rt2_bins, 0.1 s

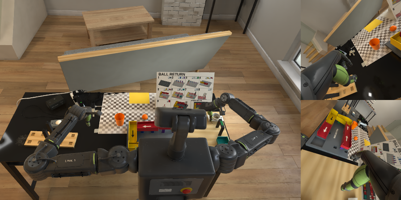R 482 -277 156, -1 -2 -100, 30 96 -2, 89, tips 15 -5 124, 24 99 126, 7 98 125, -10 41 66, -22 39 60. L 403 422 226, 1 0 -100, -100 0 -1, 19, tips 15 -23 124, 15 -70 125, 7 -43 74, -10 -40 66, -22 -39 59. Base. Camera -424 151 1247, 70 -6 -71, -4 -100 5

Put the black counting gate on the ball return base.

0 128 118 128 128 128 105 19 128 128 128 128 128 128 128 128 128 128 128 128 128 128 128 128 128 128 128 128 128 205 128 128 128 128 128 128 128 128 128 128 128 128 128 128 128 128 128 128
